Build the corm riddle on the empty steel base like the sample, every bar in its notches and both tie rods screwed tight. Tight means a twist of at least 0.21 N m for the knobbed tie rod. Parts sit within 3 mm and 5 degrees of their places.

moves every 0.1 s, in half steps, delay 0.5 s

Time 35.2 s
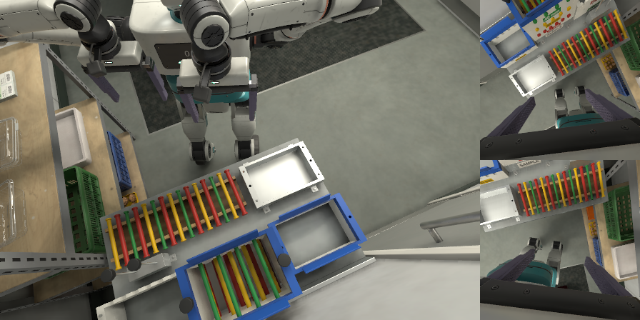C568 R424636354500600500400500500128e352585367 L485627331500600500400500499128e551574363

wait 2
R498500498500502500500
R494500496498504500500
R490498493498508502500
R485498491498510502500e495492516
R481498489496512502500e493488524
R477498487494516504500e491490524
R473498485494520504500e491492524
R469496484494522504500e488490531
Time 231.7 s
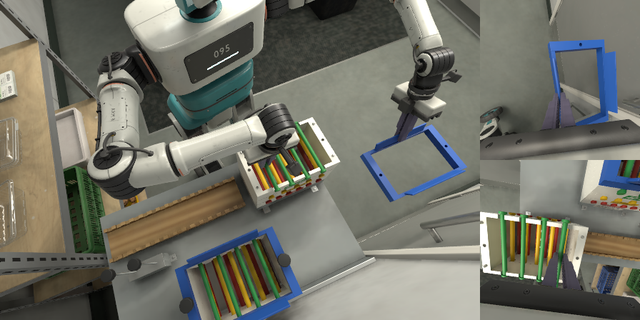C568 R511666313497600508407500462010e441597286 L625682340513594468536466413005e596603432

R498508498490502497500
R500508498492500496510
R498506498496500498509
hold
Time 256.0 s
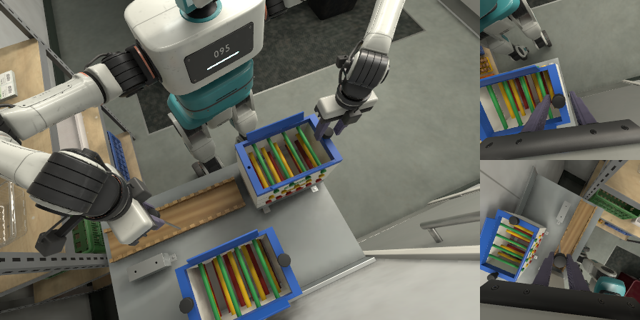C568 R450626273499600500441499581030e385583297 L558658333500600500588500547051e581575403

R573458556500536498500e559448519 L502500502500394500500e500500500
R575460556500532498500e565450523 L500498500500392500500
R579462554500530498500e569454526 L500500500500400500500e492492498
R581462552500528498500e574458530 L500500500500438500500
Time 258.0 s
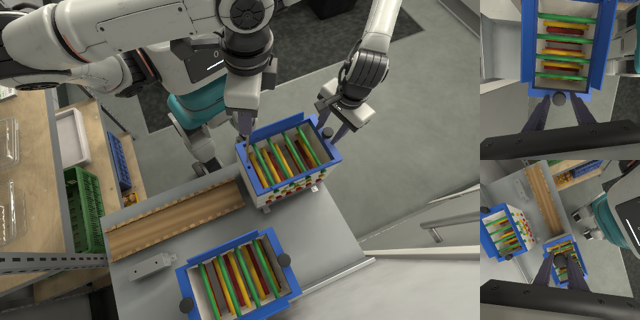C568 R500605313499600500513500599030e426554312 L558658333500600500441500581051e578571403

R501514490
R500514496
R500512500
R500508500
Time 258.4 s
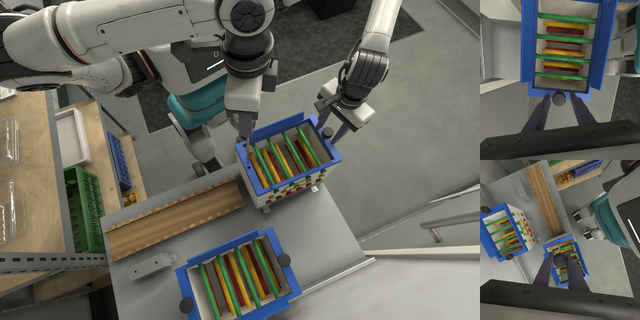C568 R500606311500600500513500599030e426555311 L558658334500600500441500581051e578571403

hold
hold
hold
R500526500
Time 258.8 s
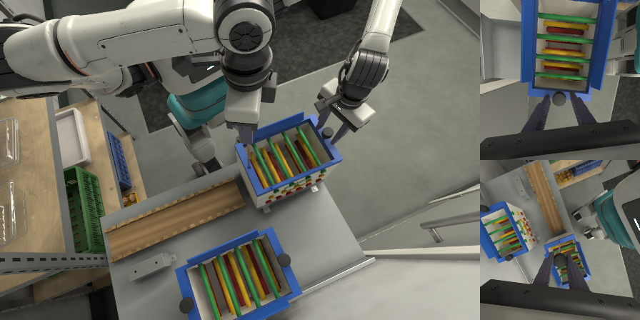C568 R500609310500600500513500599030e426556310 L558658333500600500441500581051e578571403

R500554500
R500568500e493510486
R500570500
R500570500
R500568500
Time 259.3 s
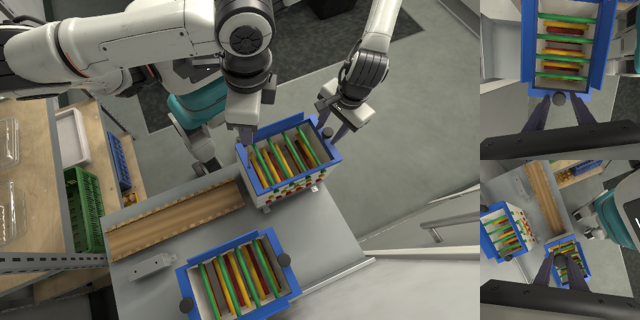C568 R500610310501600500513500599030e425557309 L558658333500600500441500581051e578571403

R500568500
R500570500
R500570500e507514490
R500568500
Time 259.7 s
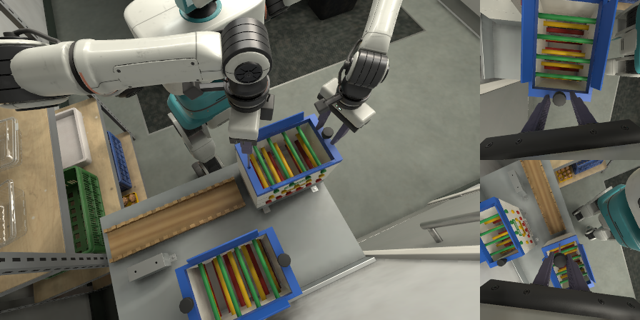C568 R500626310500600500513500599030e425560305 L558658333500600500441500581051e578571403

R500562500
R500556500
R500542500
R500528500
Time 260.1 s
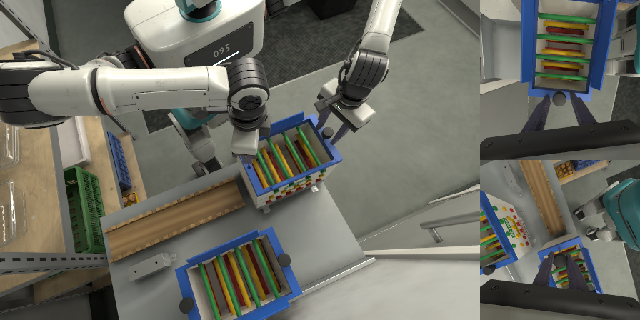C568 R500641310500600500513500599030e426563302 L558658333500600500441500581051e578571403

R500518500
R500510500
R500504500
hold
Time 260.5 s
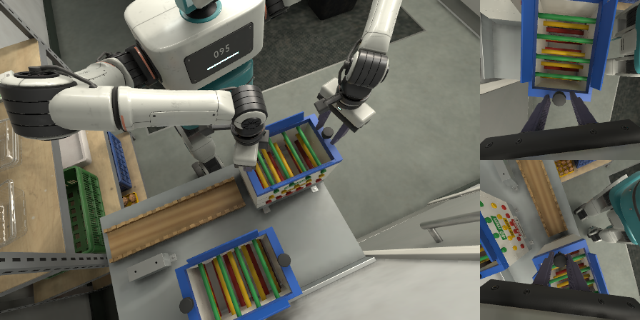C568 R500655310500600501513499599030e428567299 L558658333500600500441500581051e578571403

hold
R500502500500500500514
hold
hold
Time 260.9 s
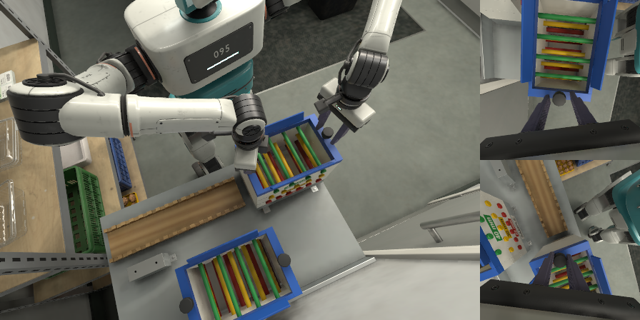C568 R500658310500600500513500599030e429568298 L558658333500600500441500581051e578571403

hold
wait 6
R500500500500460500500
R500500500500418500500e497520482
R500500500500404500500
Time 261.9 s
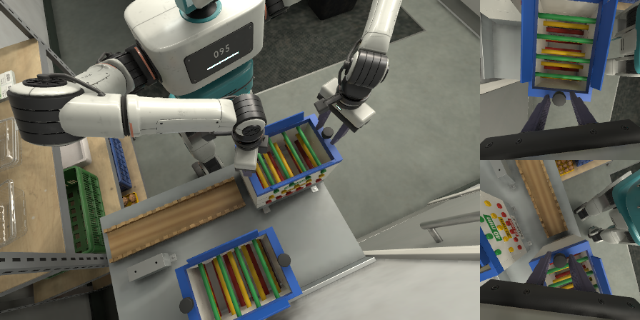C568 R500659310500600500513500599044e429568298 L558658333500600500441500581051e578571403

R500500500500404500500
R500500500500404500500e497524482
R500500498500404500500
R500500500500404500500
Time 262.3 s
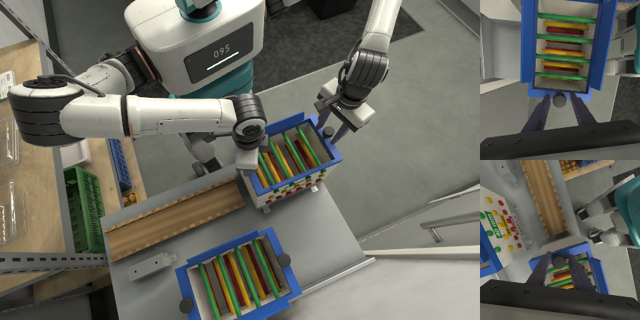C568 R500659310500600500491500600044e429570296 L558658333500600500441500581051e578571403

R500500500500404500500e497522488
R500500500500404500500
R500500500500404500500
R500502500500404500500e499520488
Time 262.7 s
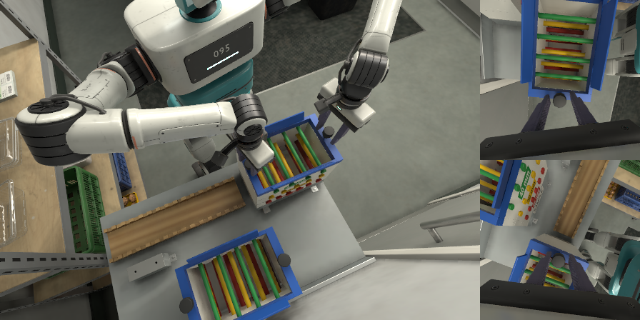C568 R500658310500600500426500567044e428576292 L558658333500600500441500581051e578571403

R500502500500410500500
R500500500500444500500
hold
R500498500500498500500
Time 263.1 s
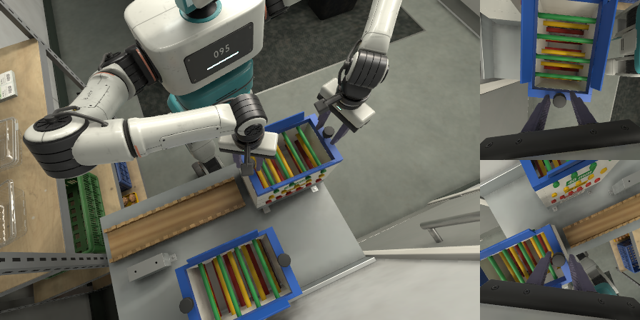C568 R500658310500600500400500509044e428580290 L558658333500600500441500581051e578571403

hold
R500500500500500500476 L500500500500500500470
R502500498
R504500494 L500500498
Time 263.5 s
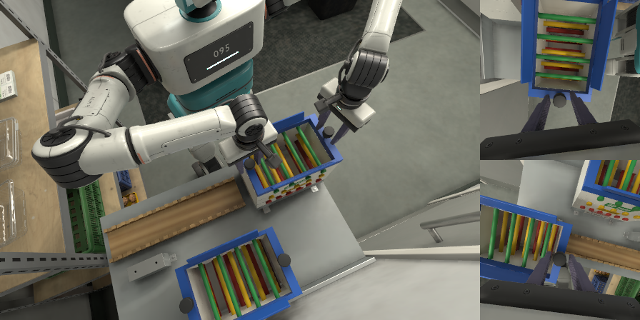C568 R500659310500600500414500449044e428584288 L558658333500600500441500581051e578571403

hold
R500502500498508500500 L498500500500506500500
R498502498498544502500 L500500500500542500500
R498502498500582502500e501478512 L500500500500582500500
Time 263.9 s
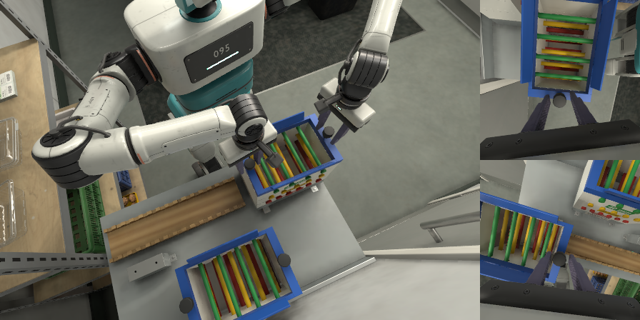C568 R500659310500600500414500449044e428584288 L558658333500600500441500581051e578571403

R498502500500598502500 L500500500500600500500
R498502500500600502500 L500500500500602500500
R498502500500600500500e501474514 L500500500500602500500
R498502500500602500500 L500500500500602500500
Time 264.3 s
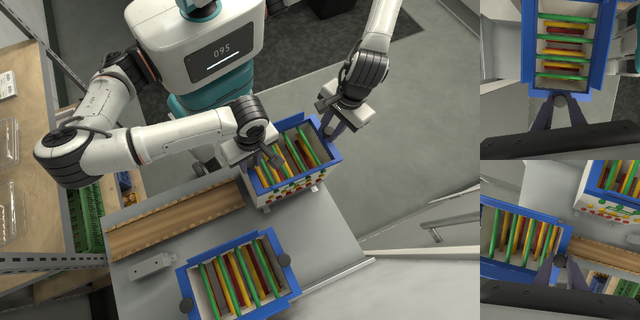C568 R501658309501600500411501455030e428584288 L558658333500600500446500584030e579572403

R498502500500602502500 L500500498500602500500e510516497
R498502500500600502500 L498500498500602500500
R498502500500600500500e505472520 L498500498500602500500
R500502498500602500500 L498500498500602500500
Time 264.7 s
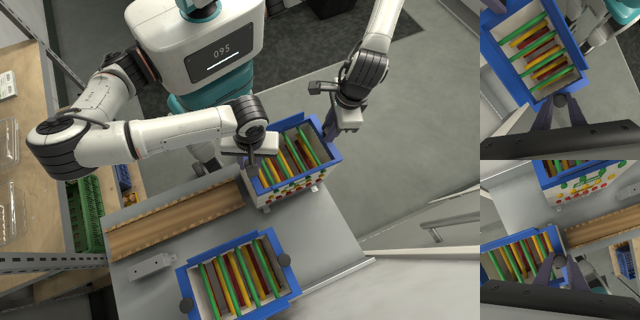C568 R501659309501600500404501527030e428578291 L558658333500600500518500598030e583578403

R500502498500600500500 L498500498500602500500
R500502498500600500500e507472526 L498500498500602500500
R500502498500602500500 L498500498500602500500e504512496
R500502498500602500500 L498500498500602500500
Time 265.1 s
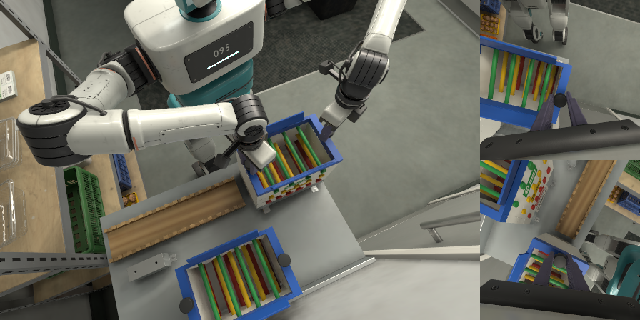C568 R500659309500600500451500587030e429572295 L558658333500600499582500557030e585582403

R500502498500600500500 L498500498500602498500
R500502498500600500500 L498500498500602498500
R500502496500602500500e505486516 L498500498500602500500e504512498
R498502496500602500500e500498502 L498500498500602500500
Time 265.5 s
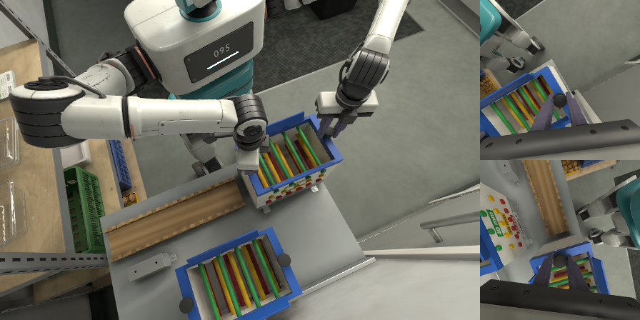C568 R500659309500600500526500597030e430566300 L558658333500600500598500482030e587586403

R498502496500600500500e500502498 L498500498500602500500
R498502496500600500500e500502500 L498500498500602500500
R498502496500602500500e500502500 L498500498500602500500
R498502496498602500500e500504496 L498500500500602500500
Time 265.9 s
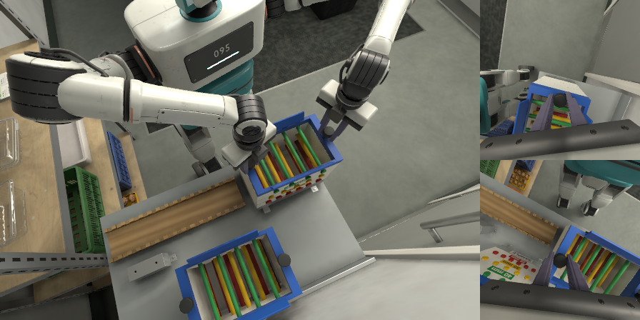C568 R500659309500600500586500551030e432561305 L558658333500600500557500418030e589590402

R498502496498600500500 L498500500500602500500
R496502496500592500500 L498500500500602500500
R496502496500558502500 L498500500500602500500e502510498
R496502496498520502500 L498500500500602500500
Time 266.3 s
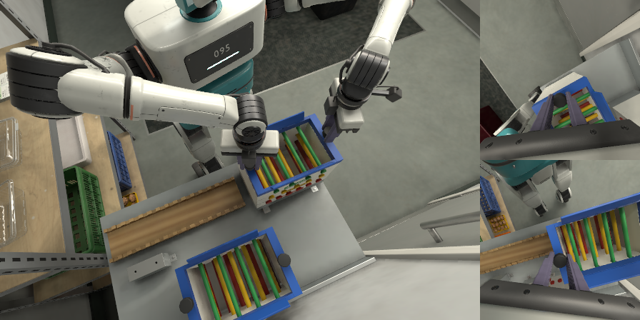C568 R501659309500600500597500476030e432561305 L558658333500600500482500402030e589593401

L498500500500602500500
L498500500500594500500
L498500500500558500500
L498500500500520500500
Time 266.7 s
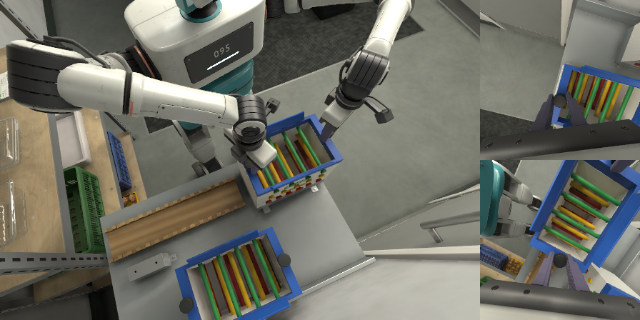C568 R501659309501600501558500418030e432558308 L558659333500600500418500443030e590596401

hold
hold
R498502498500506500516 L498500500500506500516e498494498
R500502500500512500500 L500500500500512500500e498494498
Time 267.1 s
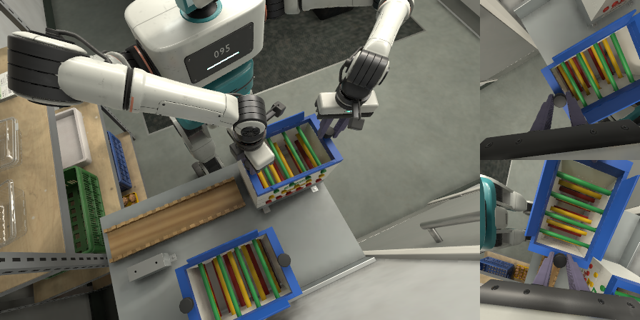C568 R501659309501600500554500416030e433558308 L558659333500600500401500511030e591599400

R500502500498510502500 L500500500500512500500
R500502500500498502500 L500500500500500500500
R502500502500456500500 L500500500500456500500
R500500502500414500500 L500500500500414500500
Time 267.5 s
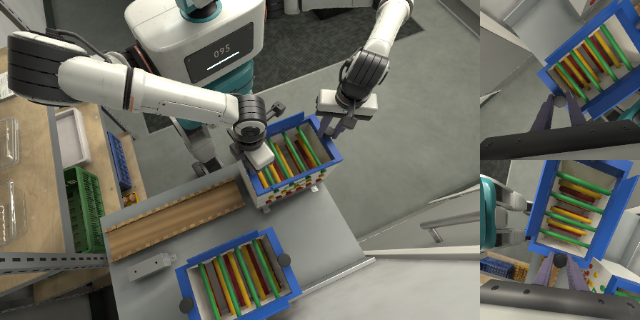C568 R501659309501600500554500416030e433558309 L558659333500600500401500515030e591598401

R500500500500398500500 L500500500500396500500e496486500
R500498498500396500500 L500500500500392500500
R500498500500396500500 L500500500500392500500
R502500500500396500500 L500500500500392500500e496484502
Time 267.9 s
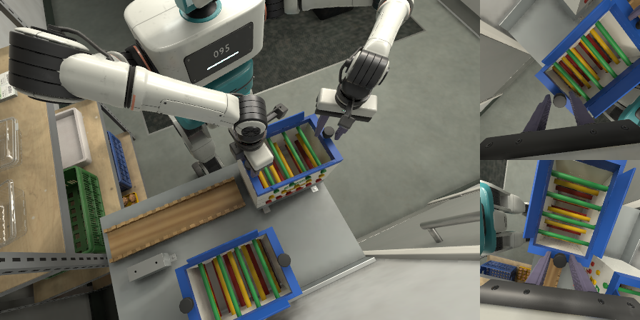C568 R501659309500600500554500416046e433559308 L558659333500600500401500515046e591598401

R500502500500396500500 L500500498500392502500
R500500500500396500500 L500500498500394502500
R500500500500396500500 L500500500500394500500e494482502
R500500500502396500500 L500500500500392500500
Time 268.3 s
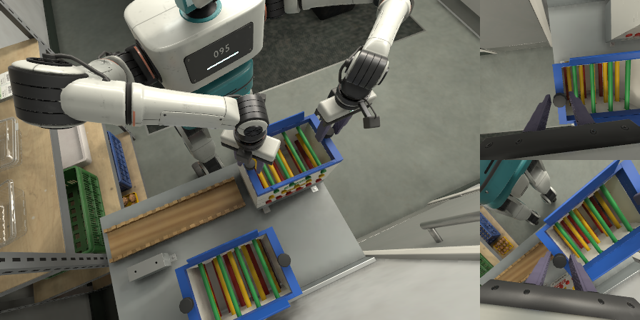C568 R501659309500600500597500477046e431566300 L558659333500600500420500440046e590595401

R500500500502394500500e497524484 L500500500500392500500
R500500500500394500500 L500500500500392500500
R502500500500396500500 L500500500500392500500
R500500500500396500500 L500500500500394500500e494482504
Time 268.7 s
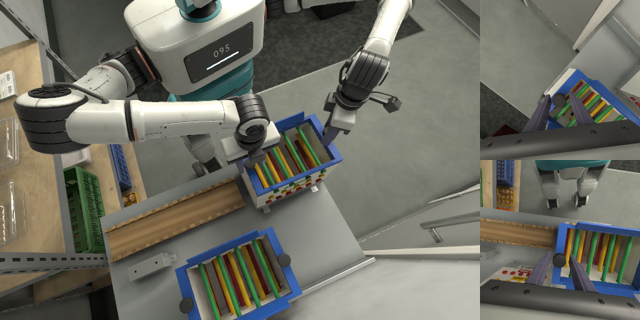C568 R501659309500600500584500554046e430573294 L558659333500600500489500401046e589592401

R500500500500396500500 L500500500498394500500
R500502500500396500500e499522488 L500500502500392500500
R500502500500396500500 L502500500500392500500
R500500500500396500500 L500500498500392500500
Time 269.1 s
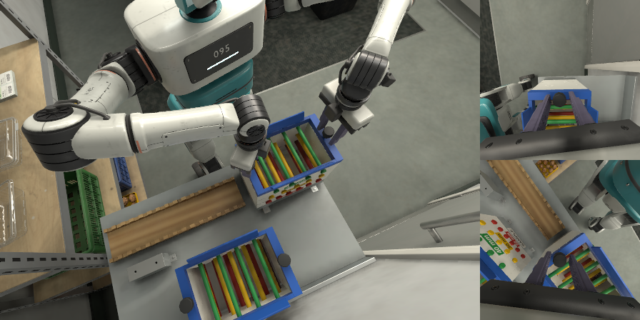C568 R501659309500600500518500598046e429579291 L558659333500600500566500425046e588589402

R500500500500396500500e502520492 L498500500500392500500e488478503
R500500500500394500500 L500500500500392500500
R500500500500394502500 L500498500500394500500
R500500500500396502500e504518494 L502500500500394500500e488476503
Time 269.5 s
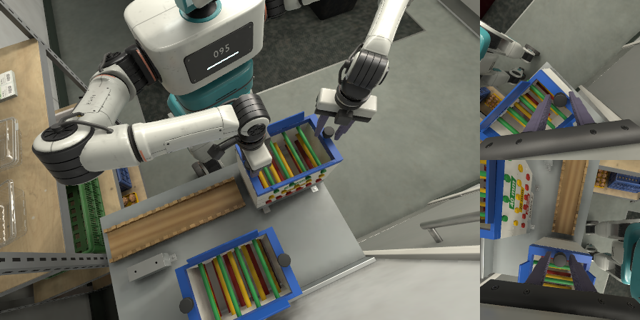C568 R501659309500600500442500581046e429584288 L558659333500600500600500498046e587585402

R500500500500396500500 L500500500500392500500
R498500500500396500500 L498500500500392500500
R500500500500396500500e504516496 L500500500500394500500
R502500500500396500474 L502500500500394500474
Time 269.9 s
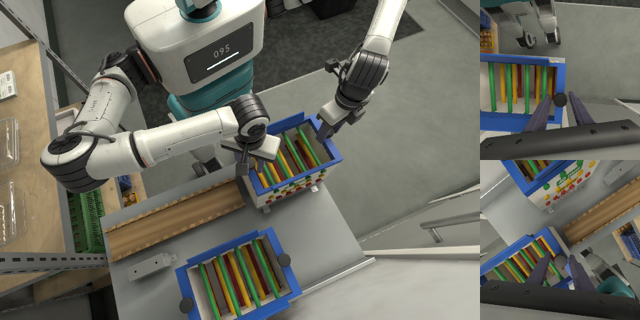C568 R501659309500600500401501514046e429589286 L558659333500600500569500573046e584580403

R500500502500394500500 L500500500500392500500e480470499
R500500500500402500500 L500500500500398500500
R500502498500438500500 L500500500500436500500
R500500500500482500500 L500500500500482500500
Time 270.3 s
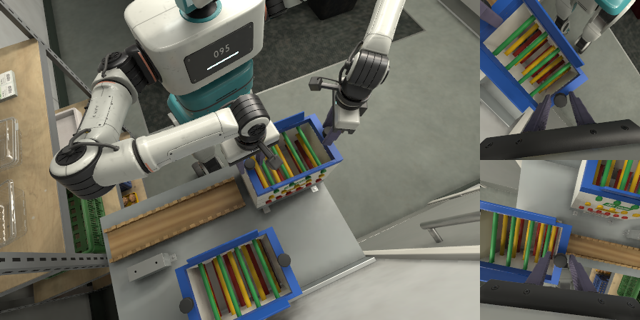C568 R501659309500600500421500439046e430593284 L558659333500600500493500600046e581575403

R500500502500538500500 L500500500500538500500
R500500502500584500500e498480506 L500500500500584500500
R500500502500602500500 L500500500500604500500
R500500502500606500500 L502500500500606500500
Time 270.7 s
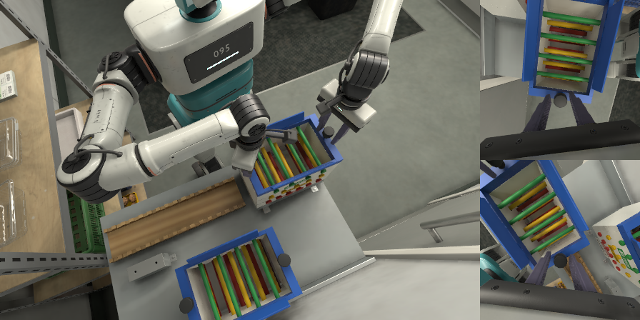C568 R501659309500600500483500401031e430597283 L558659333500600500426500567036e578570403

R500500502500608500500 L502500500500606500500
R500500504500606500500e500476508 L502500498500606500500e512518499
R502500504500606500500 L502500498500606500500
R502500504500606500500 L502500498500606500500
